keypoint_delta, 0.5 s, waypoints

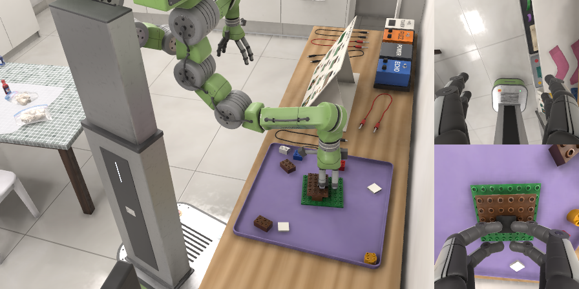R 260 1020 1011, 5 100 -1, 19 0 98, 12, tips 19 -14 131, 18 15 131, -18 12 131, -18 -12 131. L -6 961 1755, 0 100 0, 79 0 -61, 126, tips 18 74 147, 18 -74 147, -18 -74 147, -18 74 147. Base. Camera 1068, -6 64 77, 100 9 0

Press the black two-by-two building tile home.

R499516501499499504497499494t500501500i500497500m500500500r500500500 L500500500 B500500500
